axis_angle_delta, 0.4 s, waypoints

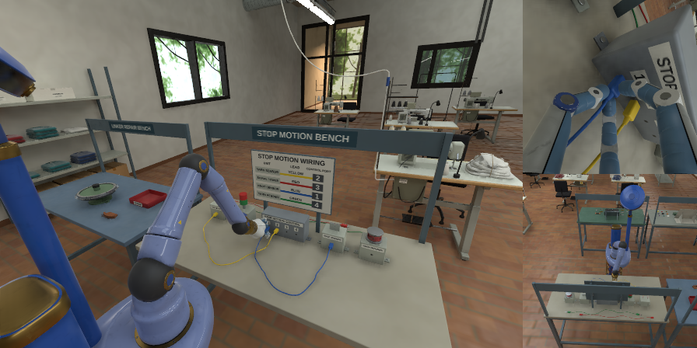R 649 -51 904, 79 -6 -61, 25 -88 41, 11, tips 0 -10 148, 18 10 146, -10 4 147. Base. Camera -236 -474 1604, 84 40 -37, 42 -91 -5

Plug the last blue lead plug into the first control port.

position: 1.0 -0.2 0.3; rotation: 0.05 -1.00 -0.06 0.7; gripper: 0.0; thumb: 0.0 1.1 -0.7; index: -0.1 0.0 0.0; middle: 1.5 0.1 -0.4
base: 0.0 0.0 0.0
